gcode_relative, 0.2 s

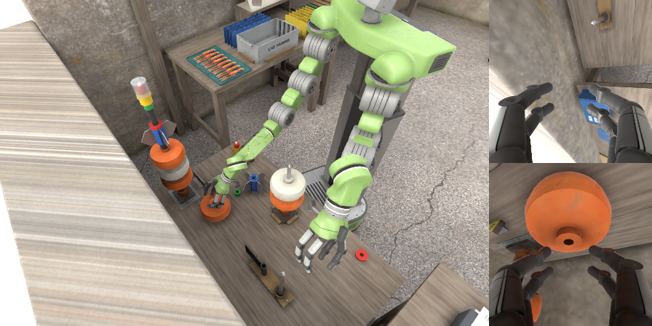R 726 37 112, 59 -3 -81, 4 100 0, 57, tips 18 -37 146, 18 36 146, -18 36 146, -18 -36 147. L 543 585 503, 43 36 -83, -90 6 -44, 54, tips 19 35 147, 18 -35 147, -18 -34 147, -18 35 147. Base. Camera 773 777 1235, -19 -61 -77, -93 36 -6

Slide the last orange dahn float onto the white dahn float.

T1 G91 G1 X0.0 Y-2.1 Z-9.7 A-0.1 B0.1 C-0.8 S39.6
T1 M100 (thumb) 0.0 9.3 0.0
T1 M100 (index) 0.0 -8.8 0.0
T1 M100 (middle) 0.0 -8.8 0.0
T1 M100 (ring) 0.0 9.3 0.0
T2 G91 G1 X0.2 Y0.3 Z-0.3 A0.0 B0.0 C0.0 S54.5
